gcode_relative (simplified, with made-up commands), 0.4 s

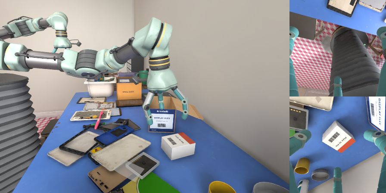R 309 -795 140, 14 -11 -98, 90 -41 17, 104, tips 0 -61 147, 52 30 147, -52 30 147. L 447 -69 247, 0 0 -100, 0 -100 0, 142, tips 0 82 147, 71 -41 147, -71 -41 147. Camera -123 -972 340, 82 49 -30, 51 -86 2

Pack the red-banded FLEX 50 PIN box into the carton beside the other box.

T1 G91 G1 X0.0 Y-18.0 Z-38.4 A1.1 B-1.3 C-7.0 S104.6
